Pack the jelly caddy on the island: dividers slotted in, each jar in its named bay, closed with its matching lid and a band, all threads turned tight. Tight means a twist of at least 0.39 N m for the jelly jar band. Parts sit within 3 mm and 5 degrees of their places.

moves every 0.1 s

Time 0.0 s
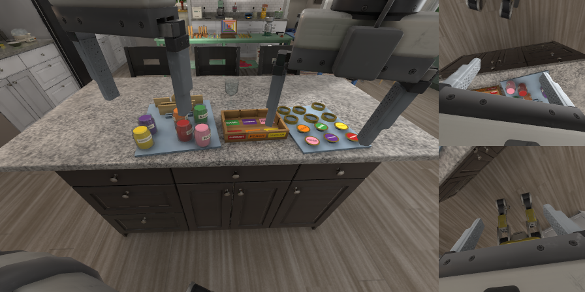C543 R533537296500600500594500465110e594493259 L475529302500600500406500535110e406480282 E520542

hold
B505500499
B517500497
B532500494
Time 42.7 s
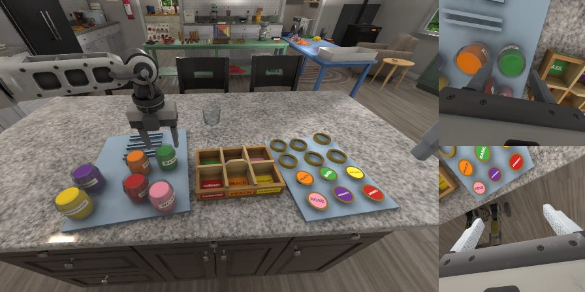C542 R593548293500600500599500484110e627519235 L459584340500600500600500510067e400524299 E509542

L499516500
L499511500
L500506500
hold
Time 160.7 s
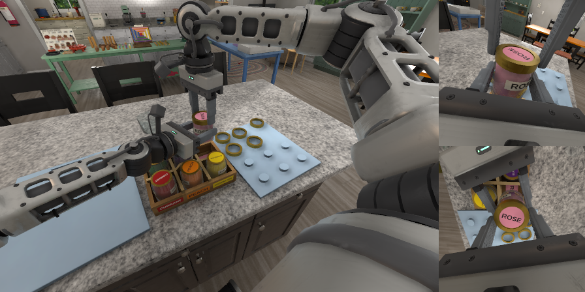C542 R489564350500600500433500575059e559514332 L491573353566514574575500434060e411554256 E465542

R500498500500506500500
hold
L499500502500497500504
hold
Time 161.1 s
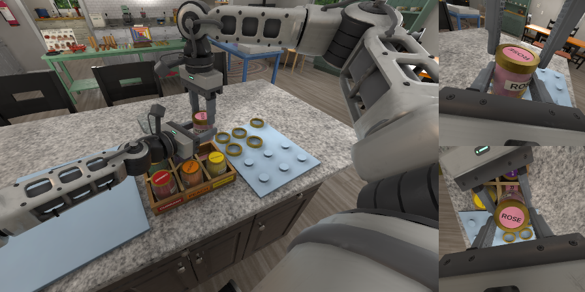C542 R489564350500600500434500576059e559514332 L491573353566514574575500433060e411554256 E465542

R500499500 L499500501
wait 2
R500499500501506500500
R500499500501508500500
R500499500500509500500
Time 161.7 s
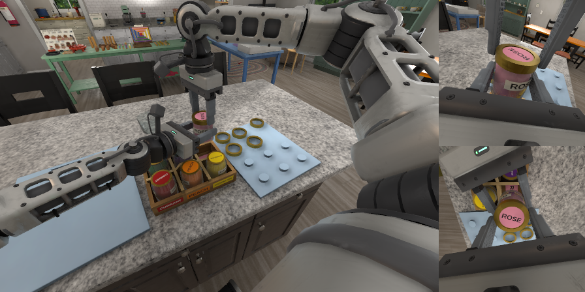C542 R489564350500600500436500577059e559513332 L491573353567514573574500433060e411554256 E465542

R500499500500509500500
hold
hold
L499500502500494500517
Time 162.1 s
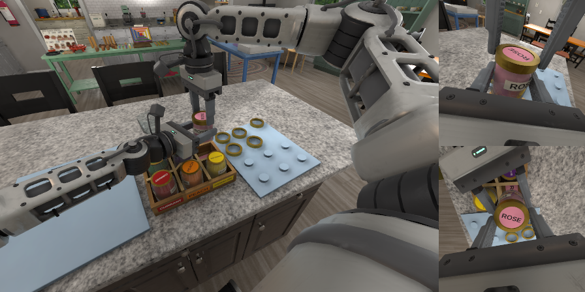C542 R489564350500600500439500579059e559513332 L491573353567514573573500432060e411554256 E465542

hold
hold
hold
R500498500500498500500 L499500499
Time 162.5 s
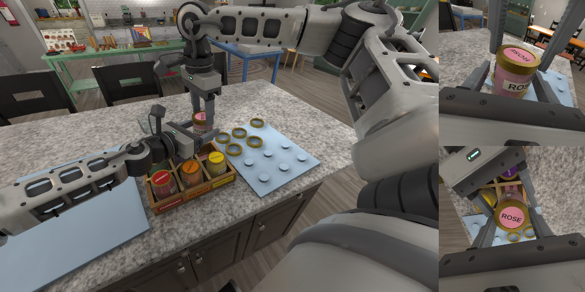C542 R489565350500600500443500582059e559513332 L491573353564514576577500436077e411553257 E465542

L495500493
R500499500500498500500 L489500485
R500503499500496500500 L480500473
R500508499501492500500 L474500462
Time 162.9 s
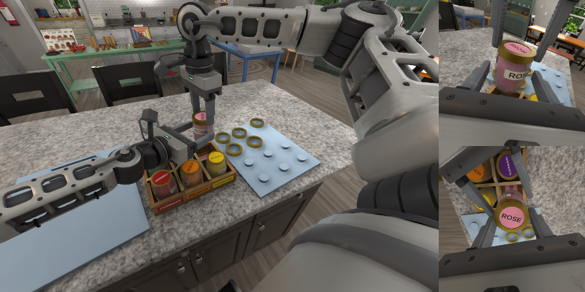C542 R489565350500600500440500580059e559514332 L486573347563514576577500436077e404552251 E465542

R500514500501488499500 L480499453
R500519500501484499500 L490499448e472499466
R501523500501484499500 L498500447e478502468
R501525500500486499500 L502500449
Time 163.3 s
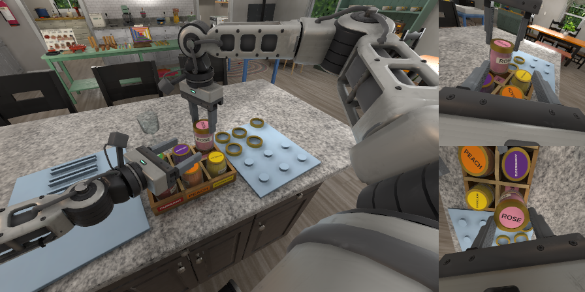C542 R489573350501600502424500565059e559517333 L480572325563514576577500436077e392551237 E465542

R500528500500491500500 L503500460
R500530500e499509502 L502500474
R501524500e499505501 L502501488
R500515500 L501500496
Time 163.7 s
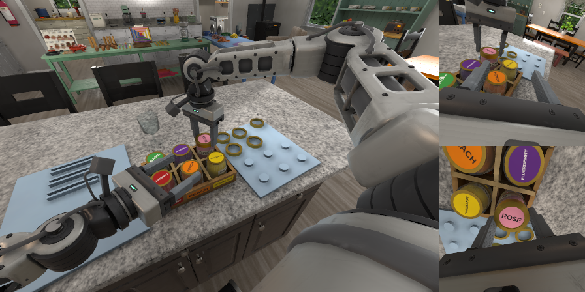C542 R489586350501600502419500559059e558521334 L481573313563514576577500436077e388552230 E465542

R500507499
R500502499500500500510
R500501500500500500509
hold
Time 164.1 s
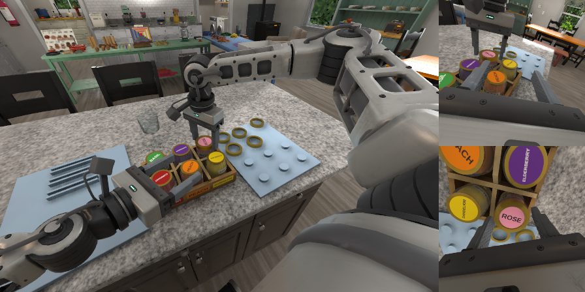C542 R489588350501600502419500559068e558522334 L481572313563514576577500436077e388552230 E465542

hold
hold
hold
R501492500
R503486501500499500506
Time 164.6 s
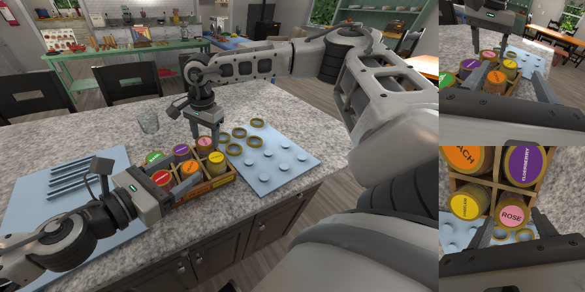C542 R489587350501600502419500559068e558521334 L481572313563514576577500436077e388552230 E465542

R510485505500495500500
R520488509499490499500
R528493512499486500500
R533499515500483500500
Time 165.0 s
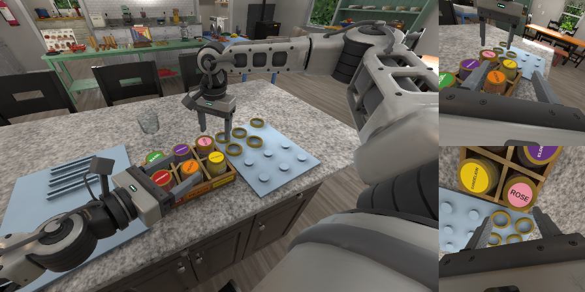C542 R499581354501600501411500545074e565521332 L481572313563514576577500436077e388552230 E465542

R535503516500482500500
R534506515499482500500
R534509515499482500500
R533512515500482500500
